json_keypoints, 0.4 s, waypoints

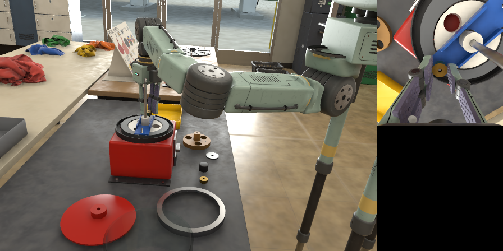R 712 -143 174, 0 0 -100, 72 70 0, 23. Base. Camera 568 794 554, 1 -91 -42, -100 -4 6
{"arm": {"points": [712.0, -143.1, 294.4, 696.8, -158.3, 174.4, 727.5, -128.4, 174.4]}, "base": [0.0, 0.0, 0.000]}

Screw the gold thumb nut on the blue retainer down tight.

{"arm": {"points": [711.4, -143.7, 297.0, 704.7, -172.0, 177.1, 718.8, -116.0, 177.0]}}
